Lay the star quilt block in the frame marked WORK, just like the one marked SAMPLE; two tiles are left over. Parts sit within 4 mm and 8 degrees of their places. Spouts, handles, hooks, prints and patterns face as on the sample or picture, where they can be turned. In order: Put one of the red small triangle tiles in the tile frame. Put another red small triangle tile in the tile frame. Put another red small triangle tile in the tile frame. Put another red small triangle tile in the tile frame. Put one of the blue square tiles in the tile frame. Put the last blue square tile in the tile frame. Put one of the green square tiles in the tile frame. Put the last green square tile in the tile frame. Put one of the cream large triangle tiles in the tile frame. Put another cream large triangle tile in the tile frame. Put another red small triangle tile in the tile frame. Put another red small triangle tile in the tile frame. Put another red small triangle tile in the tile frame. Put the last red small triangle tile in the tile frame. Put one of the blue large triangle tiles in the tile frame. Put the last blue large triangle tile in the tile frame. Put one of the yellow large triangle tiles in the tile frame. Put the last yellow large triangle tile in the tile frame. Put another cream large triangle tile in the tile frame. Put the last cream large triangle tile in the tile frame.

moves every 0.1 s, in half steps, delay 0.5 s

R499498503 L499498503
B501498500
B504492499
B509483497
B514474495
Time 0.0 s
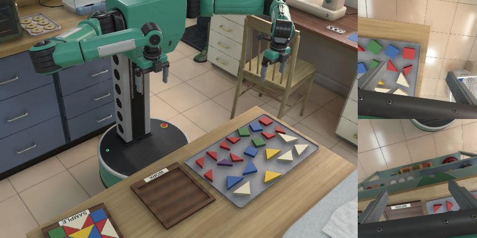C538 R480702561500600500581500559110e391660540 L607711599500600501580500560110e621666690

B519466494
B522459493
B526453491
B528447490
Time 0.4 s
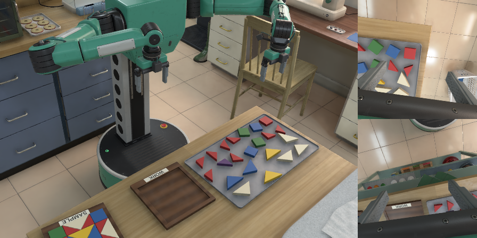C538 R480702560500600499581500559110e390660539 L606711597500600500580500560110e620666689

B531443490
B532439489
B534437488
B534436488
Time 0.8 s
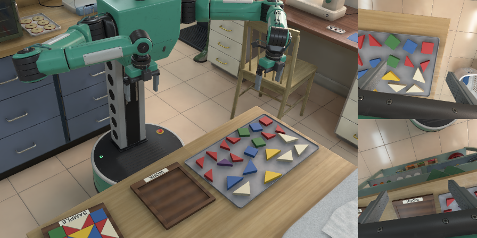C538 R470702543500600500582500557110e381660527 L597711578500600501581500558110e613666672

B534436489
B533438489
R499498503 B532441489
B530445490
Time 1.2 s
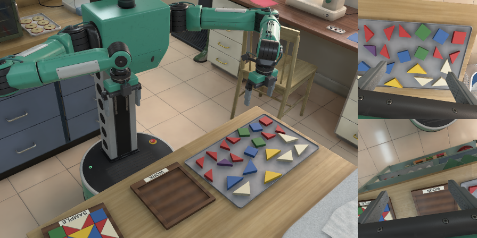C538 R453702518500600500584500555110e365660505 L582711549500600501583500556110e602666644

B527450491
B524456492
B520463493
B516470495
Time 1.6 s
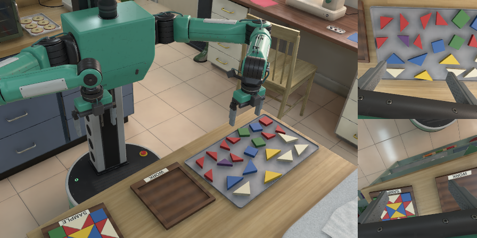C538 R435702491500600500585500552110e346660481 L564711518500600501585500553110e587666612

B511478496
B507487497
hold
hold
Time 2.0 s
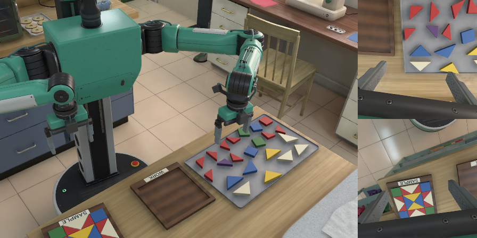C538 R420702471501600500587500550110e330660463 L549711495500600501586499551110e575666587

hold
hold
hold
hold
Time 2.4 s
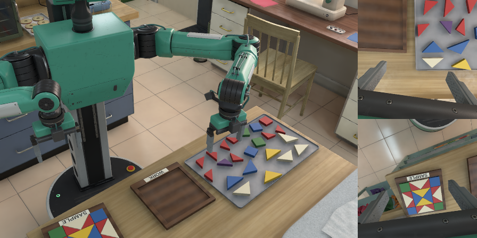C538 R413702464501600500587500549110e323660454 L543711486500600501587499550110e569666576

hold
hold
L505502509500500500460
L513506517500500500460
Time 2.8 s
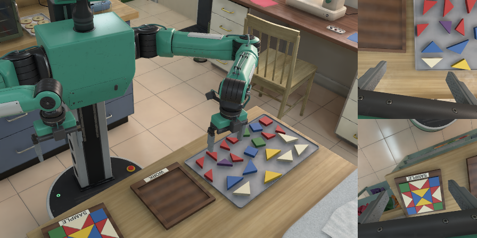C538 R414702464500600500587500549110e323660455 L544711487500600501587500550110e569666576

L525514533500502500460
L538520546500502500463
L553528562500504500500
L560534572
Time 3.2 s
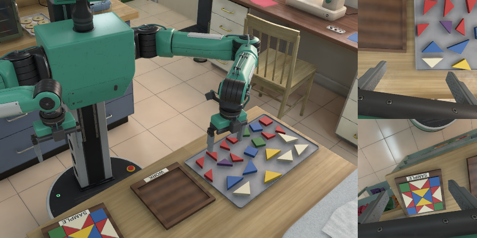C538 R414702464500600500587500549110e323660454 L544711486500600501587500550109e569666576

L565538578500504500500e513518581
L565536578e508510580
L567536578500504500500
L565536578500504500500
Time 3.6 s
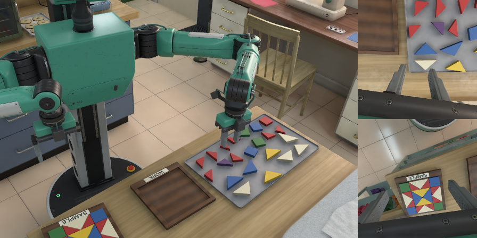C538 R414702464500600500587500549110e323660454 L550714493500600501587500549040e571668582

L564538576500504500500
L564538576499504498500
L566536576499504498500
L564536576500504500500
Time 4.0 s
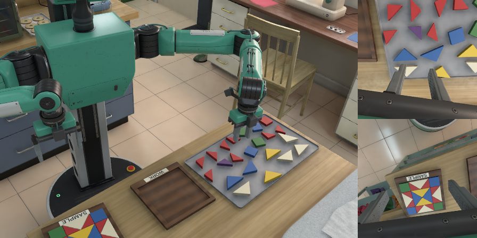C538 R414702464500600500587500549110e323660454 L564722509500600501588500547040e573671600

L564536576
L565536578500504500500
L564536576
L564536576501504497500
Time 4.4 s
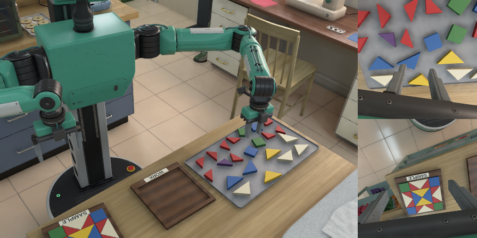C538 R414702464500600500587500549110e323660454 L578731525500600500590500544040e573675616

L564536576499504498500
L564536576500504500500
L564536576500504500500
L563534573
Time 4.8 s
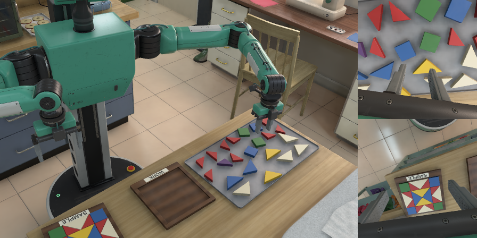C538 R414702464500600500587500549110e323661454 L592739541499600500591501541040e571677630

L555530567499502498500
L543524552499502498500
L528516536
L516508522502502499500
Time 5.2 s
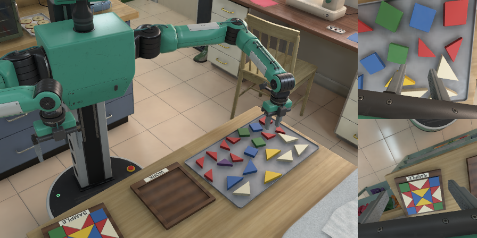C538 R414702464500600500587500549110e323661454 L606747557499600500592501539040e568678640

L508502510
hold
hold
hold
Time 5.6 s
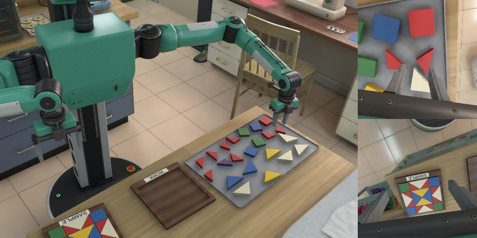C538 R414702464500600500587500549110e323661454 L617753569500600500593500537040e566678645

hold
L496496501
L494494500
hold
hold
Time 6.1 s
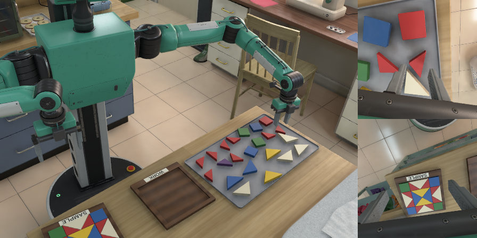C538 R414702464500600500587500549110e323661454 L619754571500600501593500536040e566678645

hold
L499512498
L500528496
L499528496500498500500e506500487
L497520499e505498492
L498516501e504498492
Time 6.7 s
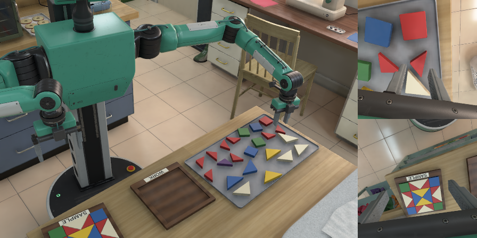C538 R414702464500600500587500549110e323661454 L618754571500600501593500536040e565678645

L498520501
L498512501
L498504501
L498498501
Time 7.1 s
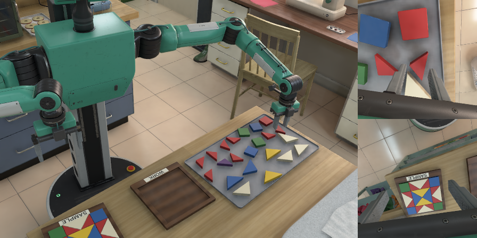C538 R414702464500600500587500549110e323660454 L619758571500600501593500537040e566678643

L497498499500500500484
hold
hold
hold
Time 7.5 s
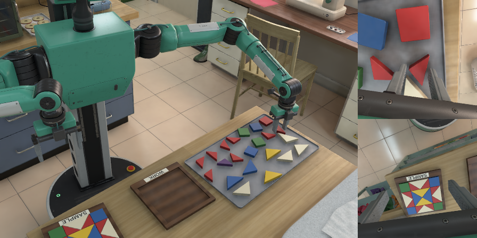C538 R414702464500600500587500549110e323660454 L619762571500600501593500537040e567678642

hold
L496496501499500498494
hold
hold
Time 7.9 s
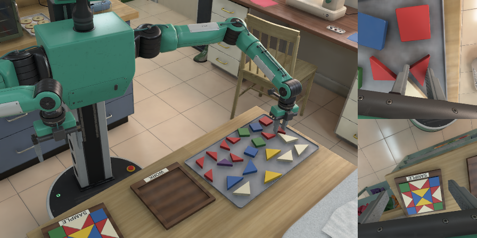C538 R414702464500600500587500549110e323660454 L619763570500600501593500537030e567678642

hold
L500488500
L498476501500502500500
L492462496500504500500
L483456489500508500500
L472456476500514500500
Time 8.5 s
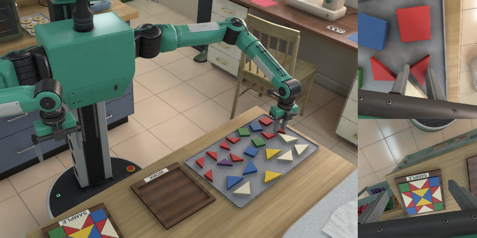C538 R414702464500600500587500549110e323660454 L618762570500600500593500537030e566678643

L461460463500522500500
L447468449500530500500
L437476440500536500500
L432484436500540500500
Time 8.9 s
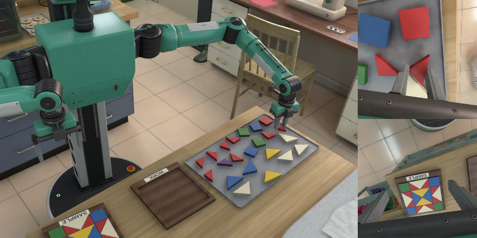C538 R414702464500600500587500549110e323660454 L618757570500600500594500535030e566678643

L432492436500540500500
L432496436500538500500
L433498435500538500500e516500456
L432498436500540500500
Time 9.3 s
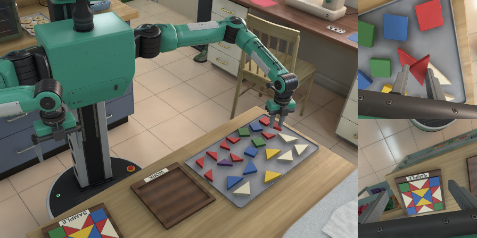C538 R414702464500600500587500549110e323660454 L609750561500600500598500518030e566677643

L433496435500540500500
L432498436501538502500
L432498436500538500500
L432498436500540500500
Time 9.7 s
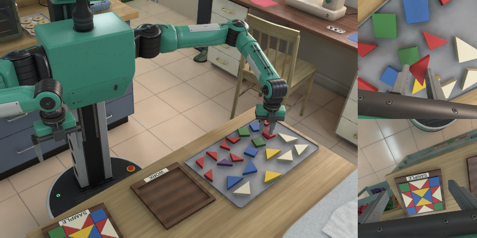C538 R414702464500600500587500549110e323660454 L595749548500600500600500490030e569678637

L433496435500540500500e510500435
L433496435500538500500e508498429
L433496435498538501500
L432498436498538501500
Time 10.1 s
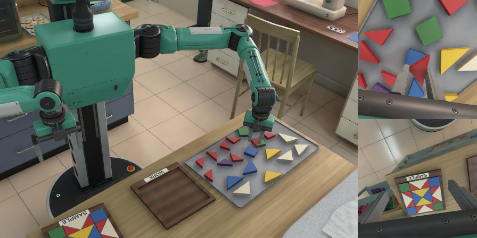C538 R414702464500600500587500549110e323660454 L582749534500600501593500463030e571679627

L432498436500540500500
L434498437500540500500
L434498437500538500500e494502419
L434498437500538500500e490498416
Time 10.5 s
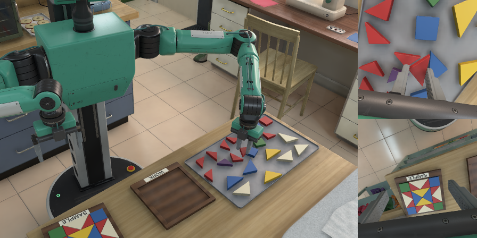C538 R414702464500600500587500549110e323660454 L568749520500600501578500438030e573679614

L433496435500538500500
L433496435498538501500
L432498436498538501500
L432504438498540501500
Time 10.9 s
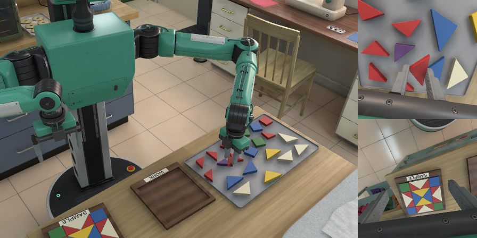C538 R414702464500600500587500549110e323660454 L554749507500600501558501418030e573681599

L434506437500540500500
L434512437500538500500e467504416
L434514437500538500500
L444518446498532501500
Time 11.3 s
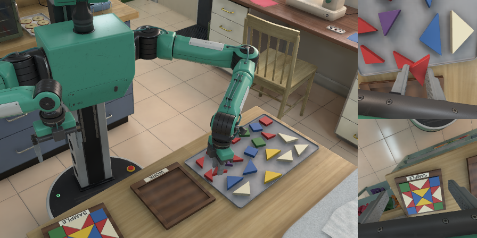C538 R414702464500600500587500549110e323661454 L540749493500600501533501406030e571681582

L454520457498526501500
L471518472497518499500
L482514485499512498500
L492510495500506500500
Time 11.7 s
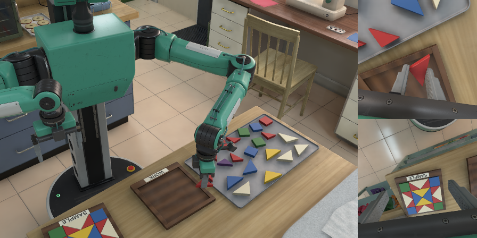C538 R414702464500600500587500549110e323661454 L527751479500600501505501400030e565682565

hold
hold
hold
hold
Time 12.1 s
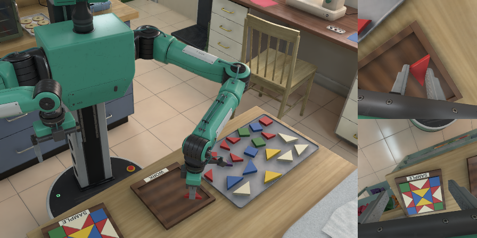C538 R414702464500600500587500549110e323661454 L518755471500600500488500401030e559685554

hold
L501498504
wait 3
L499502509
L499506513
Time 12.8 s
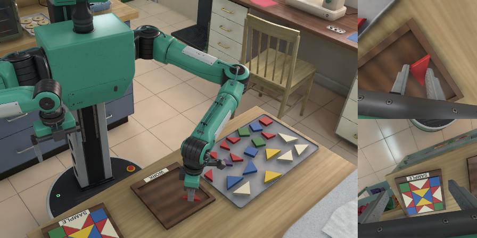C538 R414702464500600500587500549110e323661455 L518756470500600501486501401030e558685553

L498508511
L500508504
L501512502
L501516502
L499514503
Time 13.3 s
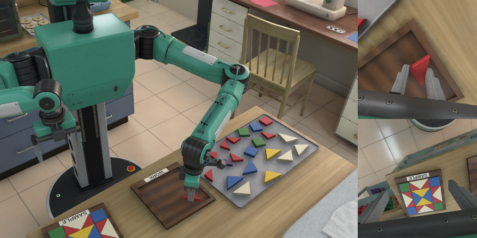C538 R414702464500600500587500549110e323661454 L518756471500600501486501401030e558686553

L499510503
L499506503
L501504502
L500502500
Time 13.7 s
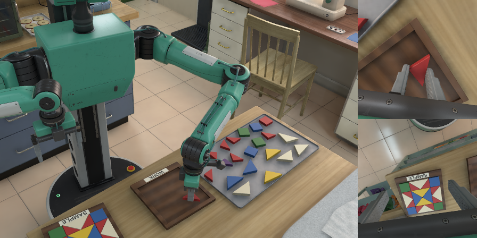C538 R414702464500600500587500549110e323661454 L518759472500600501486501401030e559687554

L500502500500500500510
L499500503500500500505
hold
L501498502
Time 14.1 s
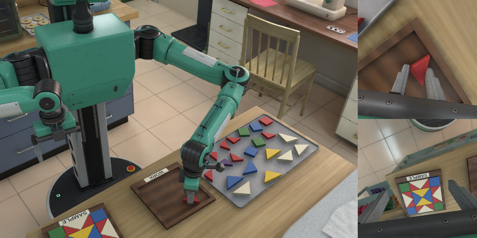C538 R414702464500600500587500549110e323661454 L518761472500600501486501401030e558688554

hold
hold
hold
L501490502
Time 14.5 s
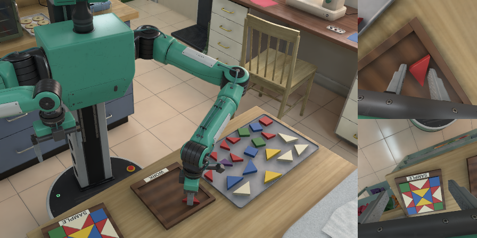C538 R414702464500600500587500549110e323661454 L517762472500600501486501401040e558689554

L501480504
L504466511
L510460522
L523460540500498500500
L535466560500498500506e532478558
L546470579500498500500e537480576
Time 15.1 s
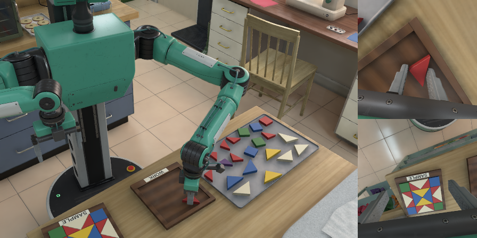C538 R414702464500600500587500549110e323661454 L518762472500600501486501401035e558688554

L554476593500498500500e538486592
L561486601500496500500e536492604
L561496601e531492608
L561498601501496502500
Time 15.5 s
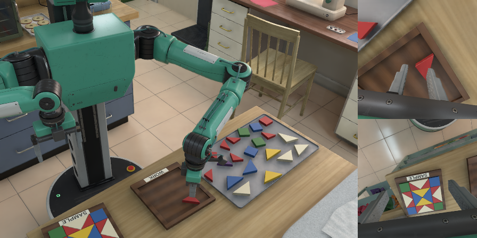C538 R414702464500600500587500549110e323661454 L520754476500600501487501401035e561685559

L559498602
L559496602500496500500
L559500602
L558504600502498499500e496490604
